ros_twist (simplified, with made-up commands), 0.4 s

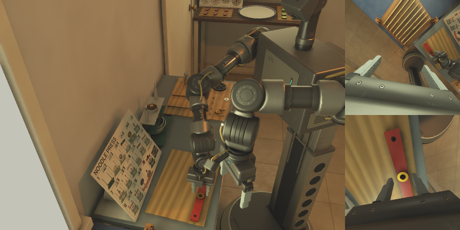R 476 74 59, 0 0 -100, -82 57 0, 50. L 517 392 471, 0 0 -100, 0 -100 0, 110. Base. Camera 831 888 1168, -22 -76 -61, -95 31 -4

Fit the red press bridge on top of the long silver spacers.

right_twist: {linear: {x: 0.001, y: 0.004, z: -0.002}, angular: {x: 0.00, y: 0.01, z: 0.00}}
right_gripper: {position: 0.050}
left_twist: {linear: {x: 0.000, y: 0.000, z: 0.000}, angular: {x: 0.00, y: 0.00, z: 0.00}}
left_gripper: {position: 0.110}
cmd_vel: {linear: {x: 0.000, y: 0.000}, angular: {z: 0.000}}
